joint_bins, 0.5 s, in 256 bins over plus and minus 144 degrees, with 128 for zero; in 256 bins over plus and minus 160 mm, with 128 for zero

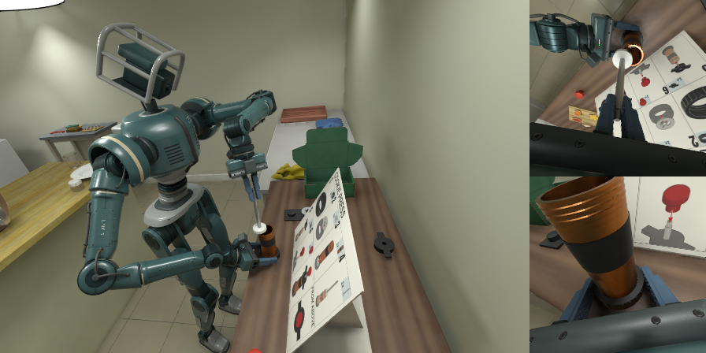R joints 18 47 -56 105 -144 13 6, 456 -98 16, 61 66 -44, 74 -68 0, 67. L joints 100 5 -88 90 -93 77 -137, 449 -113 275, 23 -25 -94, 69 72 -2, 11. Torso joints 486. Base. Camera 771 -648 698, -40 77 -50, 91 39 -13

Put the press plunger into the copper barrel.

128 128 128 128 128 128 128 132 127 130 127 129 127 127 127 1 128 128 128 128
